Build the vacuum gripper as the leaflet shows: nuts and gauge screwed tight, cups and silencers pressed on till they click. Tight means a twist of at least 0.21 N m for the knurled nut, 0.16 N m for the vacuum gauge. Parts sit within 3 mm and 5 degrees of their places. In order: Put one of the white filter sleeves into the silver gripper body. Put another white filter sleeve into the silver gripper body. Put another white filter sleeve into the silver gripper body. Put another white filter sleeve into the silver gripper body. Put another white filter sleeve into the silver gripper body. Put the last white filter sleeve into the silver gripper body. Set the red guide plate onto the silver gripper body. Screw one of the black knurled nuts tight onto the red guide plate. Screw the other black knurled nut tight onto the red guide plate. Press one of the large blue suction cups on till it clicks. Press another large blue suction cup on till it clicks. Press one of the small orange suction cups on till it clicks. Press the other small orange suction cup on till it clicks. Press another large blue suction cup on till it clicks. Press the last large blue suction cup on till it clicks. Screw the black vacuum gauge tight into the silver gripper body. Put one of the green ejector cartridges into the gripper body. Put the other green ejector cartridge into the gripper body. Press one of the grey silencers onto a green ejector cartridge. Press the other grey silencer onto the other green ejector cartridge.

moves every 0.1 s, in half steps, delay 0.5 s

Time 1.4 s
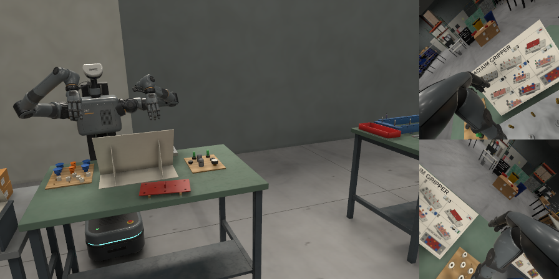C517 R317581655499600501535501406096t517487622i529606624m506607625r482607621e229574680 L403595704500600501465499594096t517513622i529394623m506393625r482393621e422587804

hold
R500496500 L500496500
R500484500e500486500 L500484500e500486500
R500470500e500470500 L500470500e500470500
R499458502e500460500 L500458500e500458500
R499448502e502454499 L499448502e500452500
R500450500e502452499 L499450502e500452500
R500454500e500454500 L500454500e500454500
R500456500e500454500 L499456498e500454500
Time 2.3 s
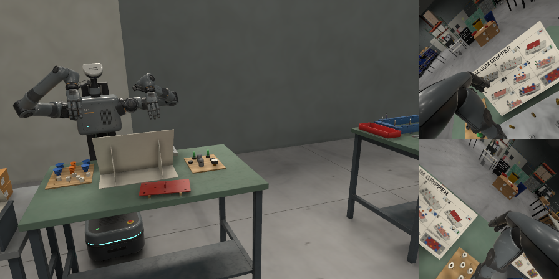C517 R317579654499600501535501406096t517487622i529606624m506607625r482607621e229573680 L403593704500600501465499594096t517513622i529394623m506393625r482393621e422586804

R500454500e500456500 L500454500e500456500
R500458500e500458500 L500458500e500458500
R500458500e500458500 L500458500e500458500
R500458500e500458500 L500458500e500458500
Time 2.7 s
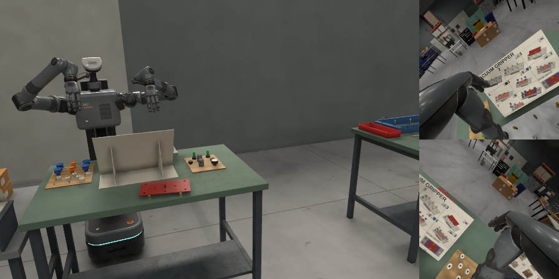C517 R317567655499600501535501406096t517487622i529606624m506607625r482607621e230560680 L403581704500600501465499594096t517513622i529394623m506393625r482393621e422573804

R500458500e500458500 L500458500e500458500
R500464500e498462501 L500464500e500464500
R500478500e496470499 L500478500e501476502
hold
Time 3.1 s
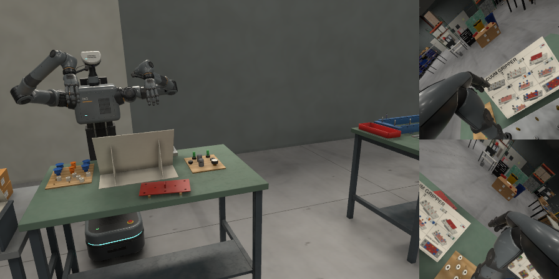C517 R317558655499600501535501406096t517487622i529606624m506607625r482607621e230551680 L403572704500600501465499594096t517513622i529394623m506393625r482393621e422564804

hold
L500500500
hold
hold
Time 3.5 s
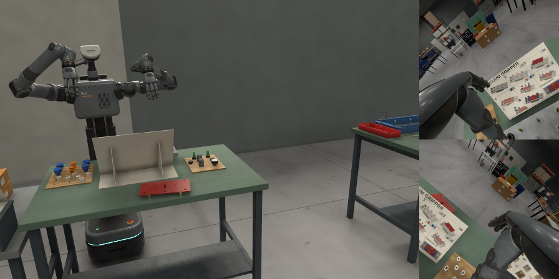C517 R317550655499600500535501406096t517487622i529606624m506607625r482607621e229543680 L403564704500600501465499594096t517513622i529394623m506393625r482393621e422556804

hold
Rr500497501
Rr502477499
Rr505443481
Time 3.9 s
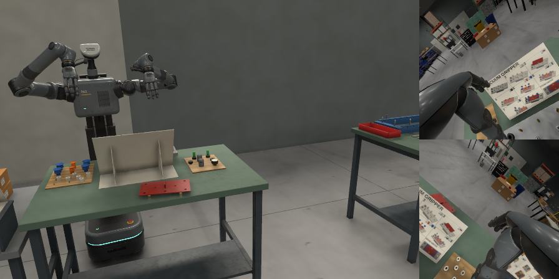C517 R317550654499600501535501406096t517487622i529606624m506607625r482607621e229543680 L403564704500600501465499594096t517513622i529394623m506393625r482393621e422556804

Rr505439456
Rr503458450
hold
Rr500498486
Rr500500494
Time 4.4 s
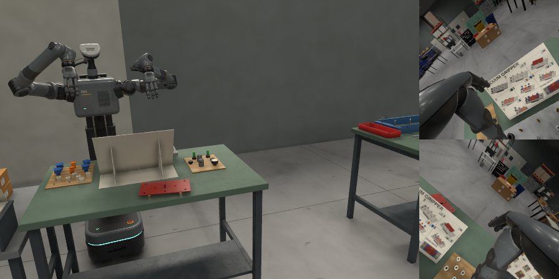C517 R317550655499600501535501406096t517487622i529606623m506607625r484581620e229543680 L403564704500600501465499594096t517513622i529394623m506393625r482393621e422556804

Rr500501496
R501502502502500499500
R504506507505500496500
R508510512508500493500
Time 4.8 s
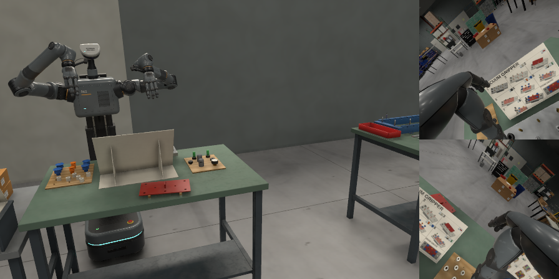C517 R317550655499600501535501406096t517487622i529606623m506607625r487539571e229543680 L403564704500600501465499594096t517513622i529394623m506393625r482393621e422556804

R511514518514500490500e492510500
R515520523519500486500e488512501
R517524529522502483500e490514501
R519524536530504481500e489522499
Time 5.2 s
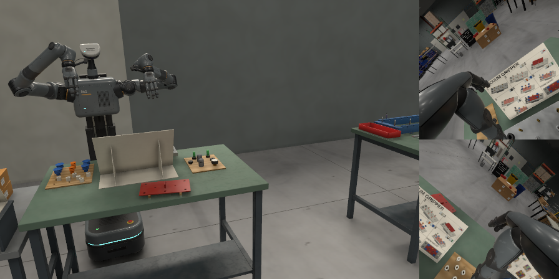C517 R318551655500600502535502407096t517487622i529606624m506607625r487540567e229543680 L403564704500600501465499594096t517513622i529394623m506393625r482393621e422556804

R521524544535504477500e490520501
R524524547541506476500e488522501
R523520552549510473500e488526501
R522514556555512474500e486530502
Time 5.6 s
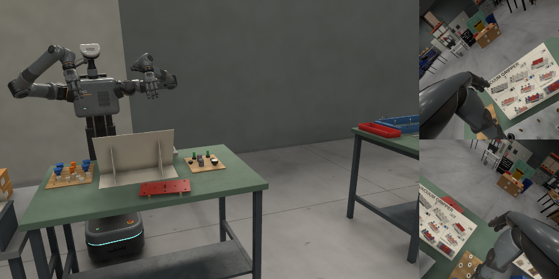C517 R321555661510598515535511407096t517487622i529606623m506607625r487540567e228546680 L403564704500600501465499594096t517513622i529394623m506393625r482393621e422556804

R521506558563514473500e480536504
R519496559569518474500e483536505
R518486555576524476500e477534509
R514478548585526478500e477538509
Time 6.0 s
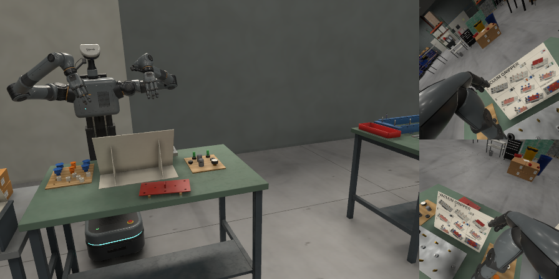C517 R326559671525589539535529411096t517487622i529606623m506607625r487540567e226549680 L403564704500600501465499594096t517513622i529394623m506393625r482393621e422556804

R511468537594528481500e476540511
R506460521602530485500e477540513
R502456501610532491500e475542515
R499456482615532496500e474540518
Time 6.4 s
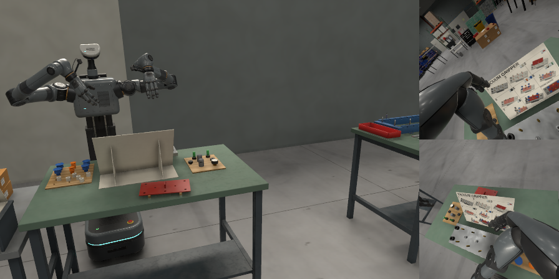C517 R331558685547555570533563429096t517487622i529606623m506607625r487540567e222556681 L403564704500600501465499594096t517513622i529394623m506393625r482393621e422556804

R495462460621532501500e469542523
R490474438630530504500e470542525
R485490419635526507500e468540528
R481512404640524510500e469538530
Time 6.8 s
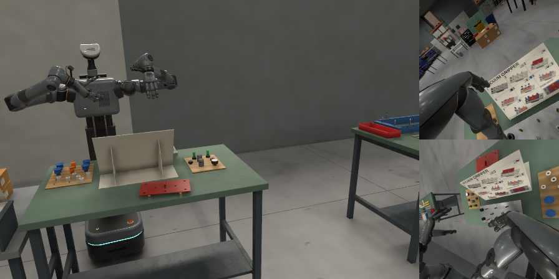C517 R335547691569485571531595489096t517487622i529606623m506607625r487540567e215567684 L403564704500600501465499594096t517513622i529394623m506393625r482393621e422556804

R475538393645520512500e466540535
R471566392649516511500e467536537
R468594395651514511500e465532539
R465620406653512510500e466530541
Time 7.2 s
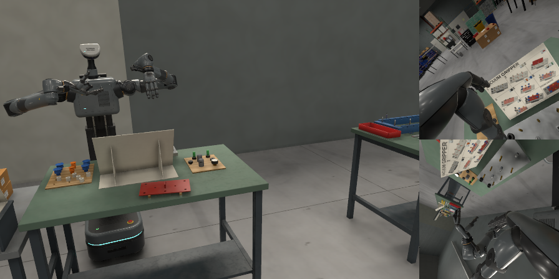C517 R334540679581447525532576557096t517487622i529606623m506607625r487540567e210573688 L403564704500600501465499594096t517513622i529394623m506393625r482393621e422556804

R461642424654510508500e470528540
R459662445656508505500e470526542
R461676472655510503500e474526541
R484660496631512512500e486528531
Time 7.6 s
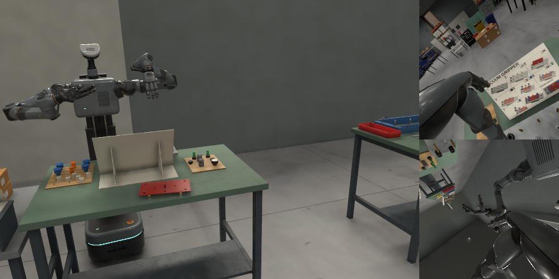C517 R329551654585467459540490591096t517487622i529606623m506607625r487540567e204580695 L403564704500600501465499594096t517513622i529394623m506393625r482393621e422556804

R517616514585510528500e509534510
R534574517548508536500
R535550515529508537500
R527542515523508537500
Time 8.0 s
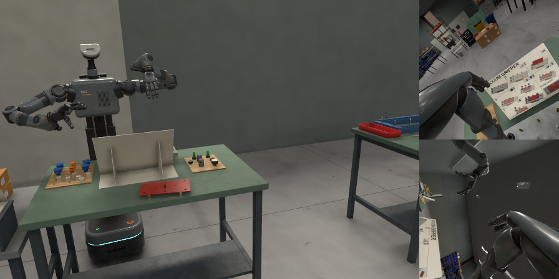C517 R320585639583531453547416527096t517487622i529606623m506607625r487540567e197585703 L403564704500600501465499594096t517513622i529394623m506393625r482393621e422556804

R518538513521510536500e530528489
R510532514520512532500e531528491
R506526513520512532500e531526491
R500524515517512530500e531522491
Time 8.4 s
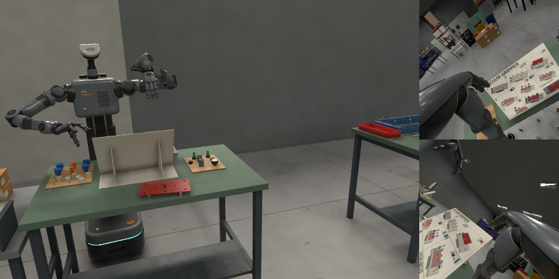C517 R323610643569569476564427474096t517487622i529606623m506607625r487540567e198592706 L403564704500600501465499594096t517513622i529394623m506393625r482393621e422556804

R496520514515514529500e529520492
R493514512514516527500e529518492
R491510511513514523500e527516492
R489508512510514522500e526514495
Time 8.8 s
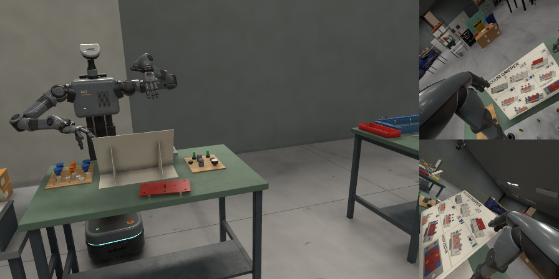C517 R326619647545588486578454457096t517487622i529606623m506607625r487540567e206599703 L403564704500600501465499594096t517513622i529394623m506393625r482393621e422556804

R487506512509514523500e526512495
R487504512507514519500e524510495
R488502510509512516500e520510496
R488500510506510515500e519508494
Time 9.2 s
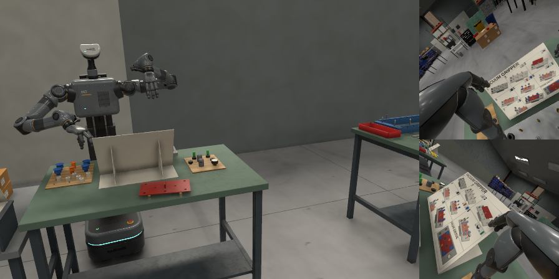C517 R324623650525597492580475445096t517487622i529606623m506607625r487540567e212604702 L403564704500600501465499594096t517513622i529394623m506393625r482393621e422556804

R488500508506510513500e515506496
R490500507505508511500e513506496
R491498505502506508500e512504497
R495498504502506506500e508504498
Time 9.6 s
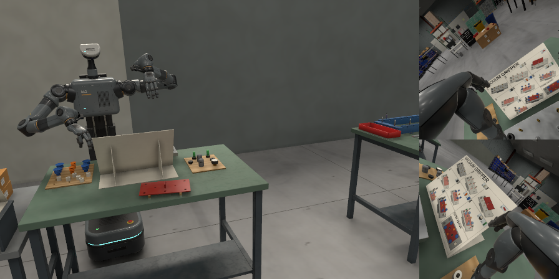C517 R321624652510599496576490436096t517487622i529606623m506607625r487540567e217606701 L403564704500600501465499594096t517513622i529394623m506393625r482393621e422556804

R497498503
R499500502501502502500
R498500501501500502500
hold
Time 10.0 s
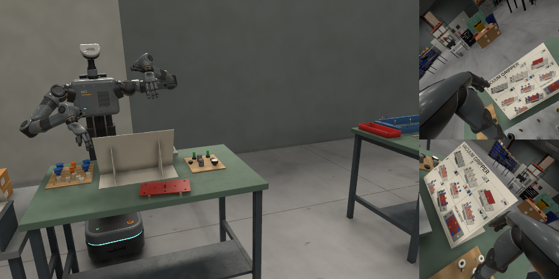C517 R318624654502600499573498432096t517487622i529606623m506607625r487540567e219607700 L403564704500600501465499594096t517513622i529394623m506393625r482393621e422556804

hold
hold
R500524500t500505501i500496501m500495500
R500550500t500510502i499490501m500489500
